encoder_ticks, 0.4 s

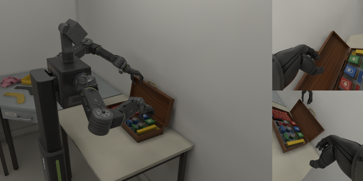R joints 102 110 -117 139 66 -34 12, 372 -316 274, 19 9 -98, 89 41 21, 43, tips 12 12 104, 18 67 105, 3 68 105, -11 68 102, -24 69 92. L joints 101 40 -110 111 47 -42 64, 558 50 318, 20 -11 -97, -83 51 -23, 29, tips 13 -20 105, 18 -60 105, 3 -63 105, -10 -61 102, -23 -63 92. Torso joints 840. Base. Camera -394 -1358 1048, 50 75 -42, 84 -55 2
3207,3297,716,3634,2800,1658,2183,43,12,12,104,18,67,105,3,68,105,-11,68,102,-24,69,92,3201,2499,798,3314,2587,1573,2775,29,13,-20,105,18,-60,105,3,-63,105,-10,-61,102,-23,-63,92,840,0,0,2048

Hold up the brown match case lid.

3207,3297,717,3634,2801,1657,2183,44,12,12,104,17,67,105,3,68,105,-11,67,102,-24,69,91,3179,2429,840,3255,2501,1432,2950,26,13,-19,104,18,-58,105,3,-59,105,-10,-59,102,-23,-61,92,840,0,0,2048
